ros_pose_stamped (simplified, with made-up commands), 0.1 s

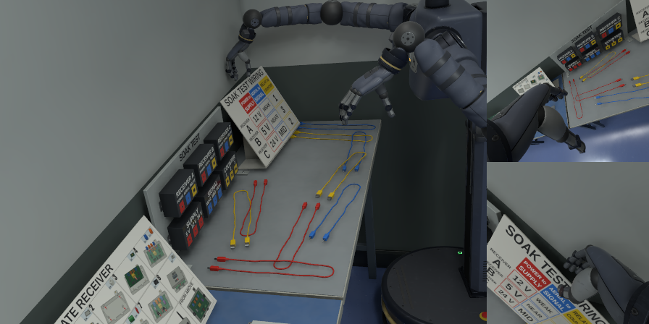R 732 -282 314, -16 1 -99, 98 -7 -16, 37, tips 15 21 124, 21 73 126, 4 73 126, -13 74 122, -28 76 109. L 315 462 394, 0 0 -100, -100 0 0, 96, tips 15 12 123, 21 -106 124, 4 -106 125, -13 -107 122, -28 -104 102. Base. Camera 419 1833 953, 15 -89 -43, -98 -10 -15
right_pose: {position: {x: 0.7325, y: -0.2818, z: 0.3136}, orientation: {x: -0.730, y: -0.678, z: 0.055, w: 0.058}}
right_gripper: {position: 0.0365}
right_thumb: {thumb_x: 0.0149, thumb_y: 0.0215, thumb_z: 0.1242}
right_index: {index_x: 0.0213, index_y: 0.0727, index_z: 0.1256}
right_middle: {middle_x: 0.0042, middle_y: 0.0733, middle_z: 0.1257}
right_ring: {ring_x: -0.0127, ring_y: 0.0741, ring_z: 0.1218}
right_little: {little_x: -0.0278, little_y: 0.0760, little_z: 0.1094}
left_pose: {position: {x: 0.3148, y: 0.4620, z: 0.3939}, orientation: {x: 0.707, y: -0.707, z: 0.000, w: 0.000}}
left_gripper: {position: 0.0960}
left_thumb: {thumb_x: 0.0150, thumb_y: 0.0120, thumb_z: 0.1231}
left_index: {index_x: 0.0211, index_y: -0.1056, index_z: 0.1242}
left_middle: {middle_x: 0.0040, middle_y: -0.1062, middle_z: 0.1253}
left_ring: {ring_x: -0.0126, ring_y: -0.1069, ring_z: 0.1215}
left_little: {little_x: -0.0282, little_y: -0.1044, little_z: 0.1022}
base: {forward: 0.0000, left: 0.0000, turn_left: 0.000}

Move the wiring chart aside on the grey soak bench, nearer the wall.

right_pose: {position: {x: 0.7358, y: -0.2858, z: 0.2935}, orientation: {x: -0.734, y: -0.675, z: 0.055, w: 0.059}}
right_gripper: {position: 0.0354}
right_thumb: {thumb_x: 0.0149, thumb_y: 0.0213, thumb_z: 0.1242}
right_middle: {middle_x: 0.0041, middle_y: 0.0718, middle_z: 0.1252}
right_ring: {ring_x: -0.0127, ring_y: 0.0731, ring_z: 0.1218}
right_little: {little_x: -0.0278, little_y: 0.0750, little_z: 0.1094}
left_pose: {position: {x: 0.3154, y: 0.4619, z: 0.3938}, orientation: {x: 0.707, y: -0.707, z: 0.000, w: 0.000}}
